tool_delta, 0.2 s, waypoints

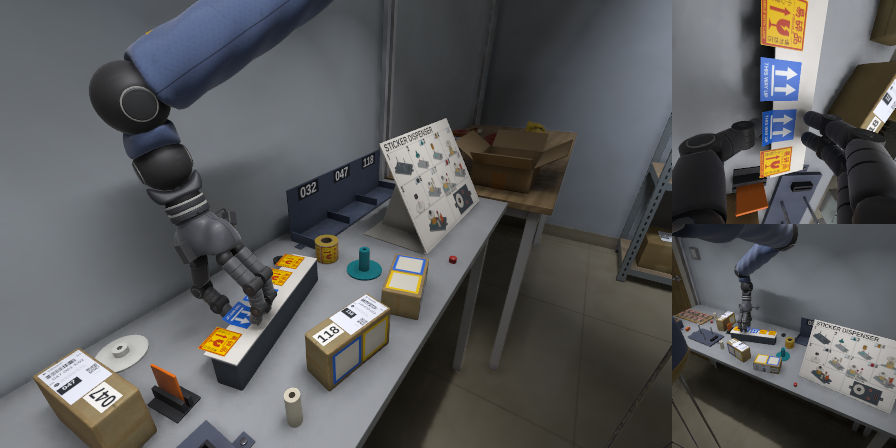R -170 382 440, 33 94 -12, 88 -35 -31, 49, tips 0 -37 177, 15 35 178, -15 35 178. Base. Camera 458, -1 45 89, 100 3 0

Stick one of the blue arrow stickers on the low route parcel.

R500499499500500500492t500505500i500495500m500495500 B500500500
